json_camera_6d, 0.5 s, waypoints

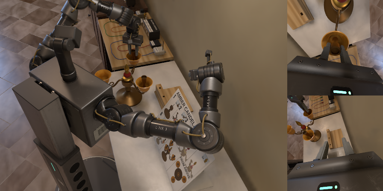R 245 -101 1261, -16 -6 99, 98 -16 15, 44. L -60 -254 1597, 1 70 72, -94 -24 25, 31. Base. Camera 1215, -1 -69 -72
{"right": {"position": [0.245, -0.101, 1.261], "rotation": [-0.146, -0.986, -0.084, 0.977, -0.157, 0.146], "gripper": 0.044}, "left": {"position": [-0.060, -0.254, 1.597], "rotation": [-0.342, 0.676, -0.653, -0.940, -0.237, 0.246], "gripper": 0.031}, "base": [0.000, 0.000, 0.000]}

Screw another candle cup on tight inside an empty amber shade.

{"right": {"position": [0.246, -0.102, 1.261], "rotation": [-0.146, -0.986, -0.084, 0.977, -0.157, 0.146], "gripper": 0.044}, "left": {"position": [-0.060, -0.253, 1.598], "rotation": [-0.052, 0.719, -0.693, -0.999, -0.028, 0.045], "gripper": 0.046}, "base": [0.000, 0.000, 0.000]}
